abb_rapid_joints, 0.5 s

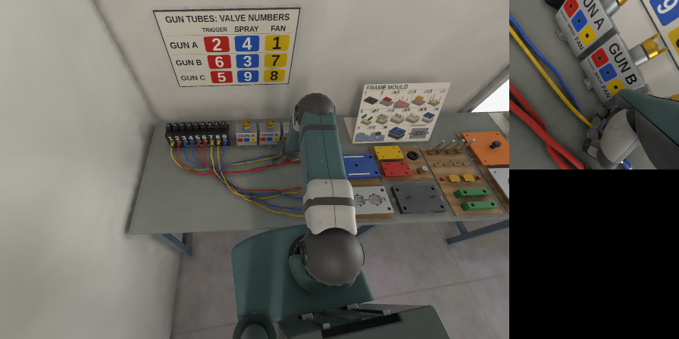R joints 11 76 89 -24 -20, 630 -106 -2, 2 -21 -98, 100 9 0, 0, tips 18 37 105, 20 53 108, 6 43 67. Torso joints 832. Base. Head -10 59. Camera 7 161 948, 51 -9 -86, -17 -98 0
MoveAbsJ [10.8,76.5,89.2,-24.4,-20.0], vmax, fine, tool0;
g_MoveTo 0.0;
Set_thumb [17.9,37.2,105.3];
Set_index [19.6,53.1,107.9];
Set_middle [6.2,43.5,66.5];
Set_torso [832.2];
Set_base [0.0,0.0,0.0];
Set_head [-10.0,59.0];

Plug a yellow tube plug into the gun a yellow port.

MoveAbsJ [11.4,72.4,95.9,-26.6,-13.7], vmax, fine, tool0;
Set_thumb [17.9,40.6,103.9];
Set_index [19.7,48.6,105.5];
Set_middle [6.2,44.0,63.6];
